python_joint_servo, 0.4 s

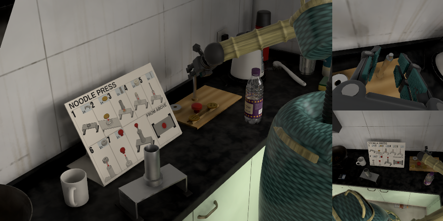R joints 122 44 53 108 -127 -62 -88, 888 -268 950, 75 -21 -63, -27 -96 1, 42. Torso joints 499. Base. Camera -529 912 1770, 71 -51 -48, -60 -80 -3
arm.servo_j([2.136, 0.776, 0.925, 1.887, -2.212, -1.088, -1.542])
arm.gripper.move(0.042)
torso.move(0.499)
base.move(0.000, 0.000, 0.000)

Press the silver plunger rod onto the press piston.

arm.servo_j([2.110, 0.772, 0.931, 1.863, -2.227, -1.075, -1.546])
